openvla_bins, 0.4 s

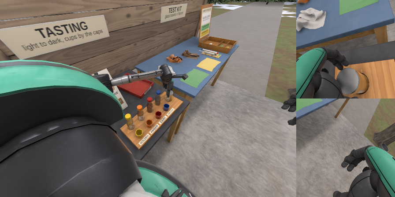R 458 49 314, 2 69 73, 60 -59 54, 50, tips 15 14 124, 24 79 125, 6 79 126, -10 40 66, -21 39 59. L 153 -42 715, 5 81 59, -34 57 -75, 66, tips 15 -6 124, 23 -87 125, 6 -87 125, -10 -40 66, -21 -39 60. Base. Head 45 45. Camera 585, -3 -69 -72

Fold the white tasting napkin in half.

128 128 128 128 128 128 134 128 128 128 128 128 128 128 128 128 128 128 128 128 128 128 127 103 101 128 128 128 175 128 128 128 128 128 128 128 128 128 128 128 128 128 128 128 128 128 128 128 128
